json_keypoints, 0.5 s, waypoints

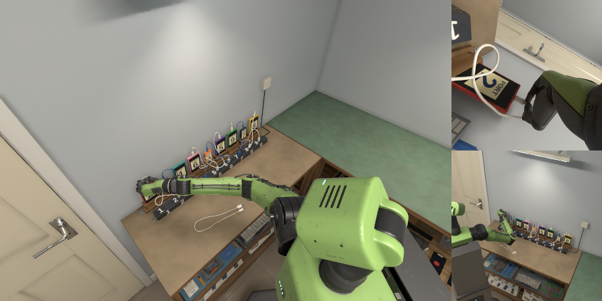R 604 -554 193, 61 -78 -14, 79 62 -1, 0, tips 15 39 105, 19 54 108, 7 44 66, -10 41 60. Base. Camera 263 126 1041, -5 -70 -72, -100 9 -3
{"arm": {"points": [530.2, -460.6, 210.7, 595.7, -560.1, 193.6, 611.4, -547.8, 193.4], "thumb": [15.2, 38.8, 105.4], "index": [18.8, 53.8, 107.8], "middle": [6.7, 44.3, 66.4], "ring": [-9.9, 41.1, 59.9]}, "base": [0.0, 0.0, 0.000]}

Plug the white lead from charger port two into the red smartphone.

{"arm": {"points": [530.7, -461.6, 207.3, 592.3, -564.2, 190.3, 615.8, -545.7, 190.0], "thumb": [18.5, 28.5, 107.1], "index": [17.8, 64.4, 107.7], "middle": [6.3, 43.6, 73.8], "ring": [-9.9, 39.9, 65.8]}, "base": [-0.1, 0.0, 0.001]}
